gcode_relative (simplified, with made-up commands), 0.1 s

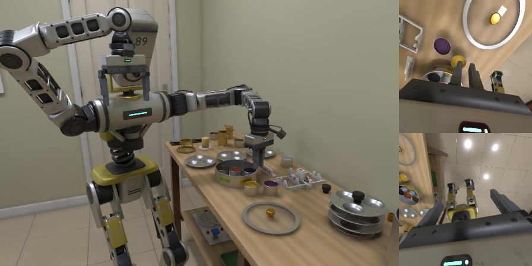R 318 -125 433, 0 0 -100, 0 -100 0, 110. L 435 321 149, 0 0 -100, 0 -100 0, 16. Base. Camera 1067 -440 557, -76 58 -28, 61 79 -2

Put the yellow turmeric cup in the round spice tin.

M100 (base) -0.1 0.0 2.8
